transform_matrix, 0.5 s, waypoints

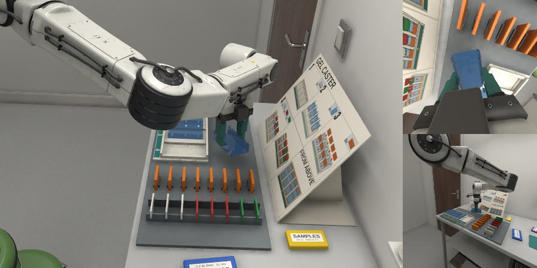R 796 87 88, 0 -3 -100, -88 -48 1, 56. Base. Camera 686 -802 707, 3 82 -57, 100 0 5
matrix: 0.477 -0.879 0.004 0.796 -0.879 -0.476 -0.025 0.087 0.024 0.009 -1.000 0.088; gripper: 0.056
base: 0.000 0.000 0.000

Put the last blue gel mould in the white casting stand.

matrix: 0.881 -0.473 0.002 0.722 -0.472 -0.880 -0.055 0.100 0.028 0.047 -0.999 0.089; gripper: 0.050
